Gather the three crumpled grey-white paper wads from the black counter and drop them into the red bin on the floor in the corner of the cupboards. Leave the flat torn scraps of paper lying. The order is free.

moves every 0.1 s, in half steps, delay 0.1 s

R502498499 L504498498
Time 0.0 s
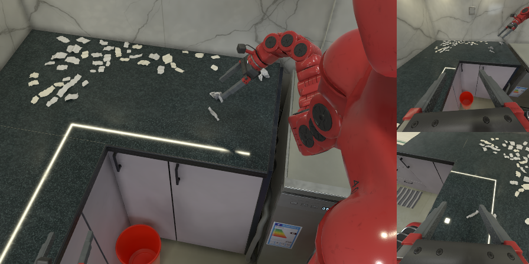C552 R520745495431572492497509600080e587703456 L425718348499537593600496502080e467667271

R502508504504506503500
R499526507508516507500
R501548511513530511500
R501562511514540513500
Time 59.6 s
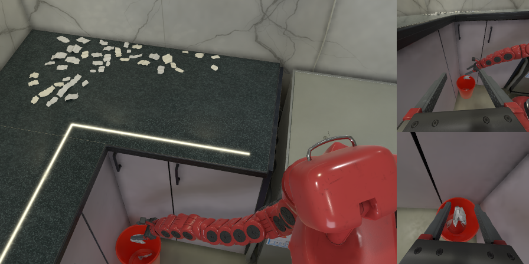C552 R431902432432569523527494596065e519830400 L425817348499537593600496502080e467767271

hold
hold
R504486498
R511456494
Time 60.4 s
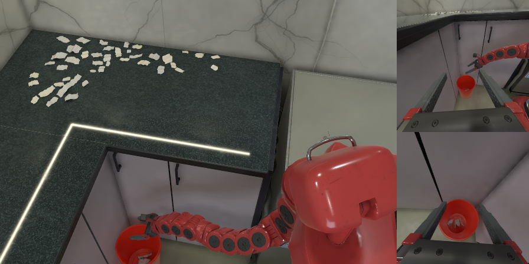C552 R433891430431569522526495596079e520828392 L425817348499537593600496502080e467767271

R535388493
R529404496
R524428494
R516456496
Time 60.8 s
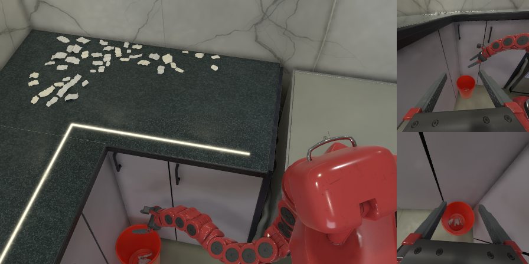C552 R438874429431569522526495596079e521820380 L425818348499537593600496502080e467767271

R508476498
R504490498
hold
hold
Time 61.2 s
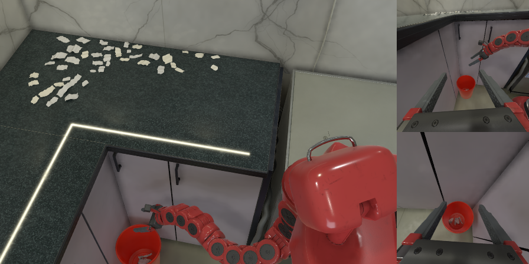C552 R439870429432569523526494596079e520817378 L425818348499537593600496502080e467767271

hold
hold
hold
R501498502
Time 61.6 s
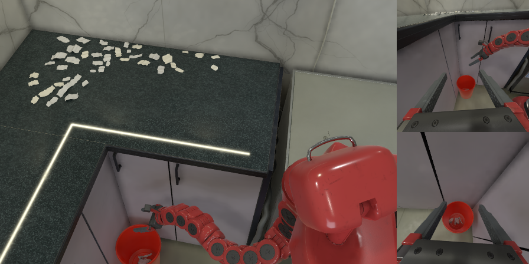C552 R439870429432569523526494596079e520816377 L425818348499537593600496502080e467767271

hold
hold
hold
hold
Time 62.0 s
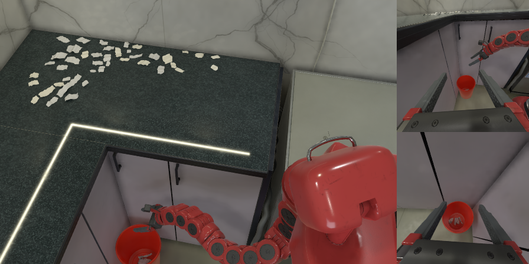C552 R439870429432569523526494596079e520817378 L425818348499537593600496502080e467767271

done
